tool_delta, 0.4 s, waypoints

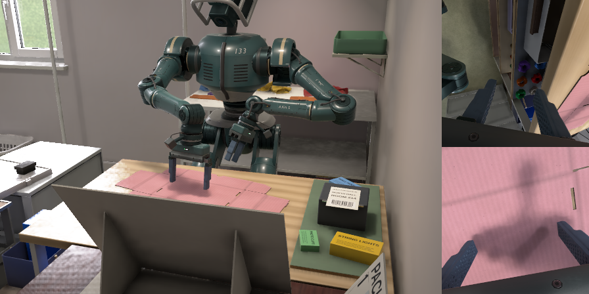R -105 557 1241, -7 99 -11, -89 -1 47, 110. L 30 578 1489, -42 88 -23, -42 -41 -81, 52. Base. Camera 594, -1 34 94, 100 2 0

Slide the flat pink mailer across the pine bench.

R503497506501500500500 L500500500500500500448 B500500500
